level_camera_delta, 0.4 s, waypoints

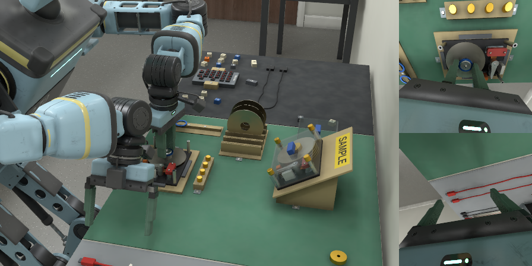R -158 691 821, -10 91 -41, 97 0 -24, 110. L -83 719 1133, 0 100 1, -47 1 -88, 31. Base. Camera 765, 0 51 86, 100 0 0

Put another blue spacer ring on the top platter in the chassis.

R500500501501499500500 L500510500499500500490 B500500500
